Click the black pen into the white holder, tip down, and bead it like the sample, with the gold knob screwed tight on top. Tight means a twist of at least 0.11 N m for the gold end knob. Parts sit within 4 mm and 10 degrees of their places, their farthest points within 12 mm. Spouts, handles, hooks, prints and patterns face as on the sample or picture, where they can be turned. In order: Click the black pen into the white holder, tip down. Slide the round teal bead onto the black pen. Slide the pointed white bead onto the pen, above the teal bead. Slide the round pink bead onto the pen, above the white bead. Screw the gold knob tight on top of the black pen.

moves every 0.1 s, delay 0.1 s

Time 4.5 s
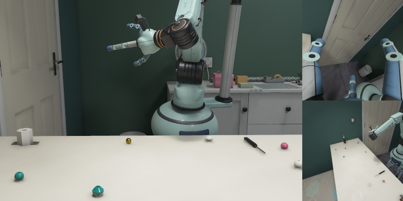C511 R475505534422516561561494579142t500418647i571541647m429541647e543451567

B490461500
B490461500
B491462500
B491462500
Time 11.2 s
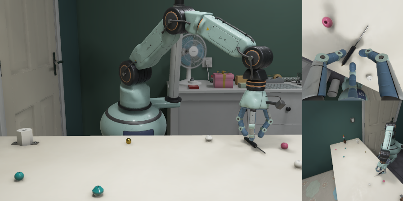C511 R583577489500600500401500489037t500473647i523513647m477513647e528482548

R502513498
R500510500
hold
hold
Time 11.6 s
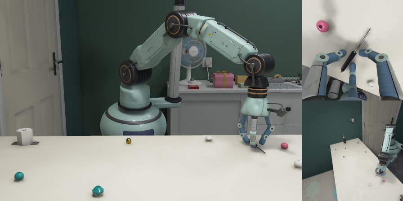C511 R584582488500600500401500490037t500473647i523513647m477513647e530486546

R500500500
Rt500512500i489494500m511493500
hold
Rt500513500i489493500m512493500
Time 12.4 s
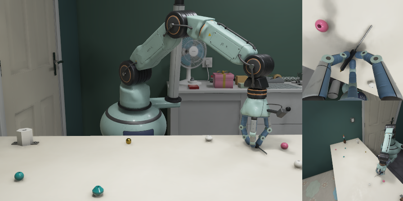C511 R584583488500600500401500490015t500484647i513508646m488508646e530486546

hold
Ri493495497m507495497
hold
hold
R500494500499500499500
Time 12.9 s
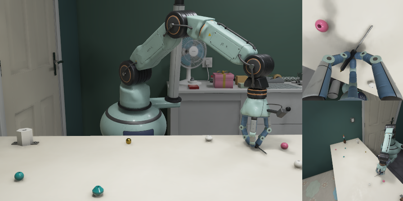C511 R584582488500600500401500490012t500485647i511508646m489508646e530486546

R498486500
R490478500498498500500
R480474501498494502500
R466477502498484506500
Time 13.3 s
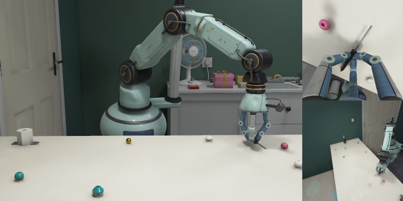C511 R582577488500600498401500488009t500486647i509508646m491508646e527482548

R455484502499474510500
R450489503501467513500
R449491503503462516500
R449492503504460517500
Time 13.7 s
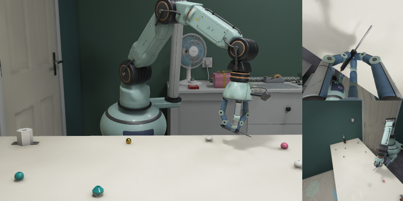C511 R564569490489599495412488455009t500486647i508508646m492508645e519472552

R450492503506460518500
R450492503508461518500
R450492503511462519500
R449492503513462520500
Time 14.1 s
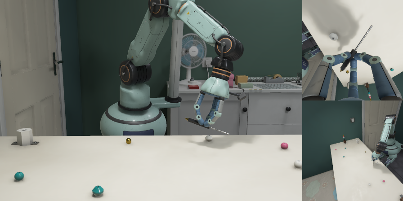C511 R538565491466593489465477409008t500486647i508508645m492508645e512464557

R449492502515463520500
R449492502517465520500
R449492503519466521500
R449493503520467521500
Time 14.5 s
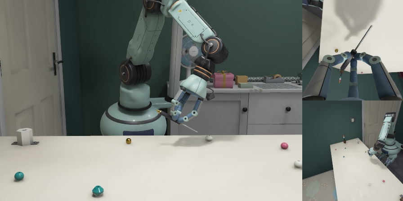C511 R518562493449585487516494401008t500486647i508508645m492508645e508461559

R449492503522468522500
R449492503525471522500
R450493502527473522500
R450493502528474522500
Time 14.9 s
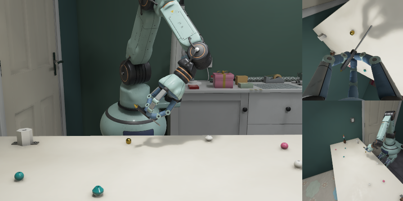C511 R495558494431571484555536424008t500486647i508508645m492508645e503459561

R449493502530475522500
R448493502532478522500
R448493502533480521500
R449493502534482520500
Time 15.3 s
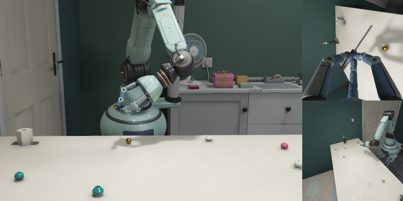C511 R472554496417554484556578473008t500486647i508508645m492508645e499458559

R448493503535484521500
R448493503537486520500
R447493502539487520500
R447493502539489519500
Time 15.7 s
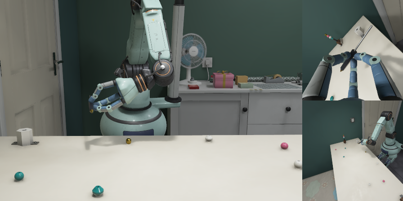C511 R449551497408537487531590531008t500486647i508508645m492508645e494460556

R446493502540492518500
R446494502540494517500
R446494502541495517500
R445498502541497515500
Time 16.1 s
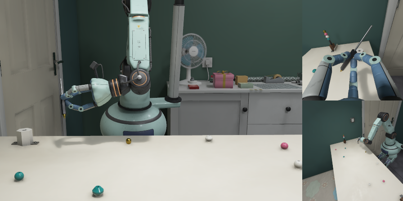C511 R423547499402516492501553585008t500486647i508508645m492508645e485464549

R445502502538500513500
R449507502529502510500
R456510502519504507500
R469510501510504504500
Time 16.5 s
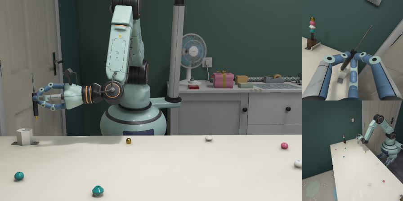C511 R400547500400503498498506600008t500486647i508508645m492508645e474471541

R482507500503503502500
R492504500
R497502501
hold
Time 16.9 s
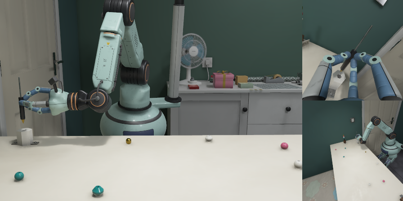C511 R393550501400500502502500600008t500486647i508508645m492508645e471474539

R500500500
hold
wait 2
R501502501501499501500
R502505502501498502500
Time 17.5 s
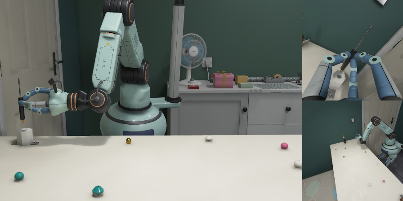C511 R393550501400500501501500600008t500486647i508508645m492508645e471475538

R502508502502496503500
R502511502502494504500
R502513502502495503500
R501514502
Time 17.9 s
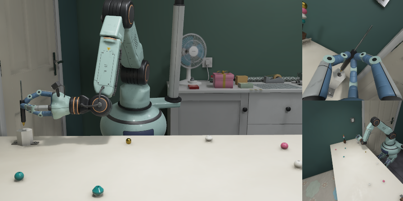C511 R394553501400496496496498600008t500486647i508508645m492508645e470477537

R501515501
R500515500
R500516500
R500515500
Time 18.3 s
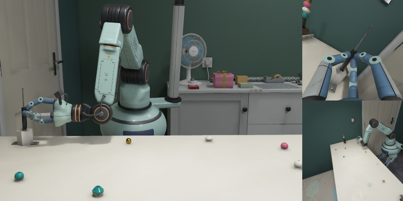C511 R394560502400495494494497600008t500486647i508508645m492508645e470482533

R500513500
R500509500
R500507500
hold
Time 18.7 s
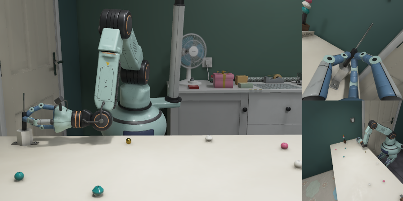C511 R394564502400494494494497600008t500486647i509508646m494509645e469486530

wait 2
R501502500t500505497i497495497m501496498
Rt500501498i501498499m496498500
R501500499501502498500t500496499i506501500m491501501
R501497499501505495500t500495500i507502501m490502502
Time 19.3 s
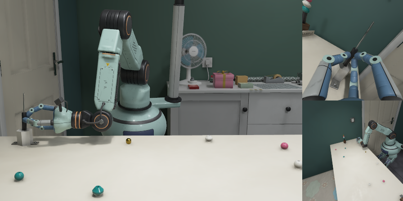C511 R394565502400495495495496600011t500485646i511508646m492509645e469486530

R500492499500509491500t500490500i512504501m485504502
R500488499499513488500t500493501m491503501
R500486498499516485500t500493500i507503500m493503500
R499486498498517484500t500497500i503502500m497501500
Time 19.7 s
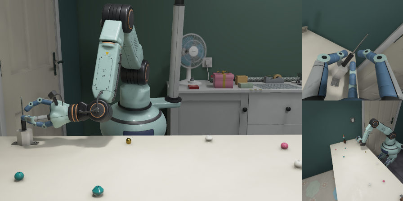C511 R394561502402513513513497599032t500476647i521512647m480512646e471479535

R498489497496519482500i501501500
R497493497495521481500
R497496497493521481500
R496498497491522481500
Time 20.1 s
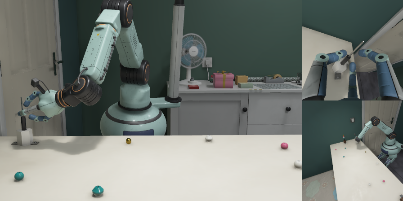C511 R394558502414537536537497593035t500475646i522513646m478512646e469476538

R496498498489522481500
R495499498487522482500
R495499499486523483500
R495499499485523484500
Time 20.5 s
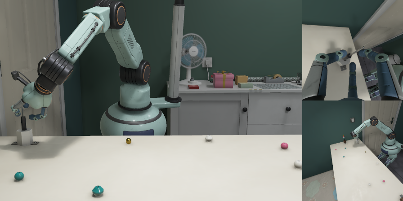C511 R393558501443565550565498576035t500475646i522513646m478512646e462477538

R495499499483524486500
R495500500482524487500
R496500500480524488500
R497500501479524490500t500503500i497498500m503499500
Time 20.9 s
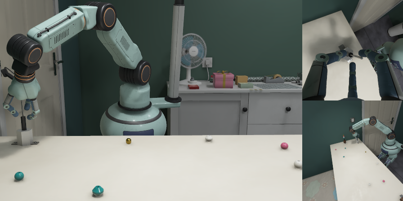C511 R392558500477587544587499549035t500475646i522513646m478512646e452478541

R498500502477525493500t500503499i496498499m504498499
R498500502477524495500t500503500i497498500m502499500
R499500502479522496500t500503499i496498498m504498498
R500501502483518498500t500499500i501500500m499500500
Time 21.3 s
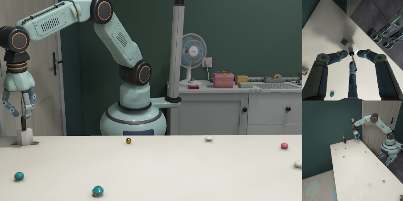C511 R391559500497599517599500514028t500477646i519511646m481511646e448471549

R500501502488513499500t500503499i495497498m505497498
R500500501492508500500t500498501i502501501m498501501
Rt500503499i496498499m503498499
Rt500507498i492496497m507496497
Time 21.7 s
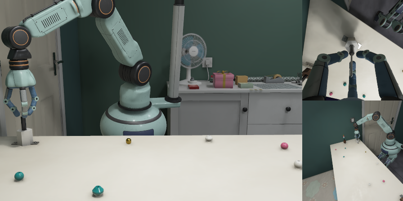C511 R391559500500600500600500496025t500478646i517510645m482510645e449465556

R500500500500500500500t500510496i489494495m511494495
Rt500497502i504502502m497502502
Rm493504504
hold
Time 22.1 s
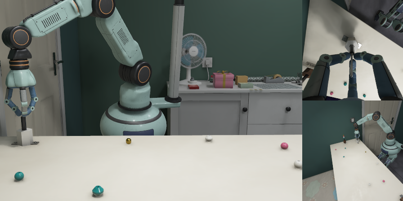C511 R391559500500600500600500496015t500483645i512507644m487507644e449465556

hold
R499503500t500501500i501500500m499500500
R499506501
R498509502
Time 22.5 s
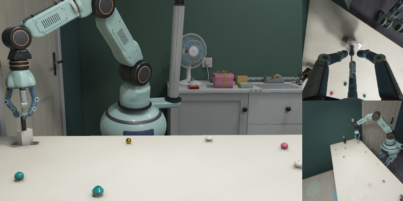C511 R391560500500600500600500497027t500478647i519510646m482510647e449466556

R497510502
R498509502
R499507502
R499504501
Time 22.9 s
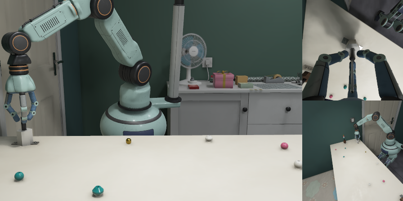C511 R390564501500600500600500497026t500479647i518510646m482510646e448467555

hold
hold
Rt500505500i496498500m504498500
hold
Rt500505500
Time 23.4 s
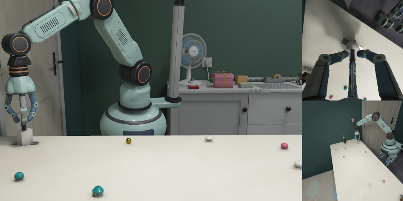C511 R390564501500600500600500496025t500480647i518510646m482510646e448467555

Rt500505500i496498500m504498500
Rt500505500i496498500m504498500
Rt500505500i496498500m504498500
Ri496498500m504498500
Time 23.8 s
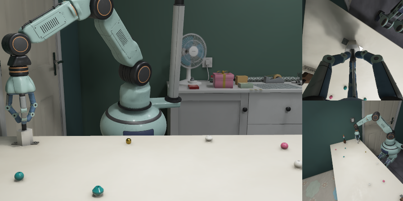C511 R390564501500600500600500496013t500487647i513507646m487507646e448467555

Rt500500499i500501500m504498500
Rt500508496i491495495m508495495
Rt500521488i476486483m523487483
Rt500526484i470483476m528484476
Ri471483477m527484478
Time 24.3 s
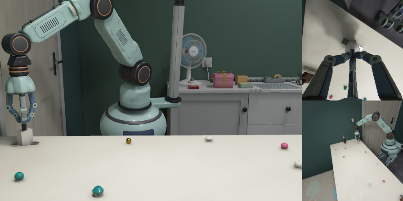C511 R390564501500600500600500497007t500490646i511507646m490506646e448467555

Rt500523485
R500502500
R500505500
R500508500
R501512500t500525483i469481473m530482474
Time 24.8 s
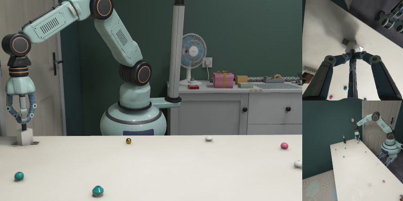C511 R390565501499600500600501497006t500490646i511507646m491506646e448467555

R501514500t500529480i466480469m532481470
R501515500t500531476i464479465m535480465
R501515500t500531477i464479466m535480466
R501515500
hold
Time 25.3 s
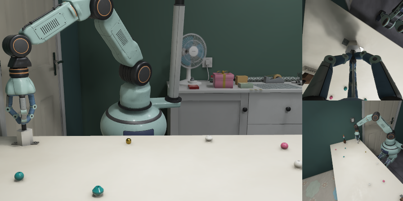C511 R390566501499600500600501497006t500490645i510506645m491506645e447467555

hold
R501513500t500526483i469482474m530482474
R501510500t500521487i474485481m524485481
R501505500t500515492i481489488m518489488
R501501500t500510495i487492493m512493493
R501499500t500508496i490494495m509495495
R501497500t500507497i492496496m507496497
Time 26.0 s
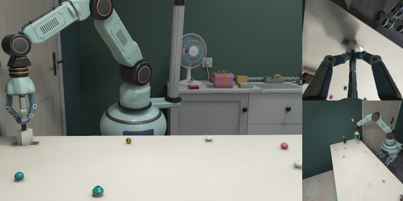C511 R390565501499600500600501497007t500489646i511506646m490506645e447467555

Rt500506497i493497497m505497497
Rt500506498i495497498m505498498
Rt500505498i495498498m504498498
Ri496498498
Rt500504499i497499499m502499499
Rt500501499i499499499m501500499
R501498500t500499500i501500500m499501500
Rt500497500i503502500m497502500
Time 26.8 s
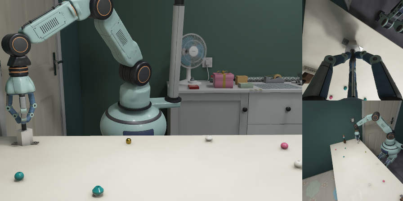C511 R390565501500600500600500497010t500487647i512507647m489506646e448467555

R500497500t500495500i504503500m496502500
R500493500499500501500t500488499i508506500m491505500
R500487500498500502500t500490499i507504500
R500474500496500503500t500494499i505503500
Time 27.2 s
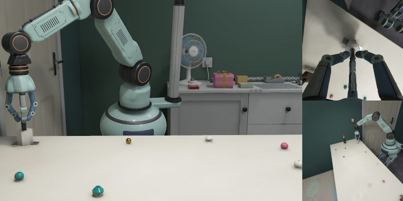C511 R390562501499600499600501497025t500479647i518510647m483509646e449465556

R500461500495500505500
R502455499493502507500
R503457496491503508500
R506468486489505508500
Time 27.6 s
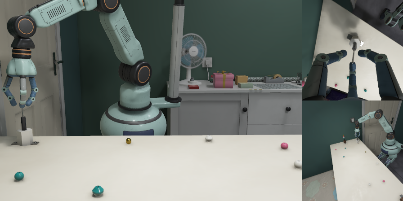C511 R390548501491599492600508495032t500475646i521512647m479512646e455459562

R510484475488508507500
R515501462486511506500
R518514454484513504500
R518522452483514501500
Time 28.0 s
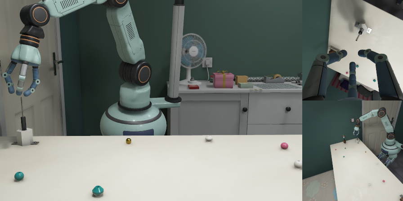C511 R395540487477594473596517478033t500475646i521512647m479512646e463455565

R518526453484514499500
R518528453486514496500
R518529452488514493500
R517529451490515490500
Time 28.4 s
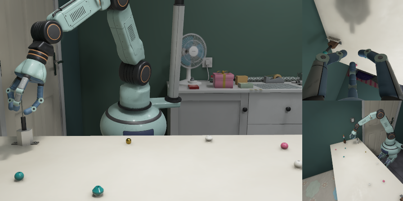C511 R401549469472588460590509458033t500475646i521512647m479512646e463459558

R517528452493515488500
R517529452495515487500
R517529454496514487500
R515529458496513489500
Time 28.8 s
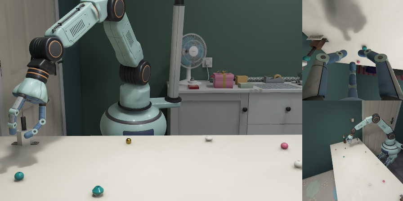C511 R409561447477587456578489438033t500475646i521512647m479512646e460472544

R513528465497510491500
R508522477498505494500
R504515487
R502507494
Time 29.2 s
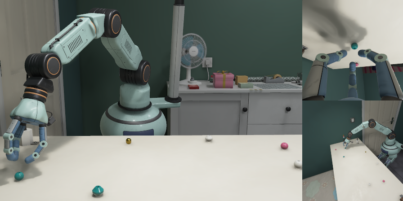C511 R414573431483588456566477428033t500475646i521512647m479512646e457487532

hold
hold
hold
hold
hold
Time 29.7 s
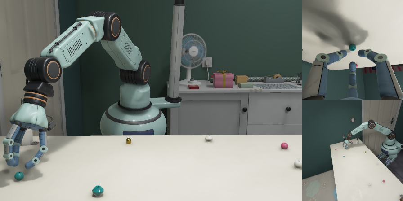C511 R414574431483588455566476429033t500475646i521512647m479512646e457487532

R499504499
R499509499
R499515499
R499518499
R499516499
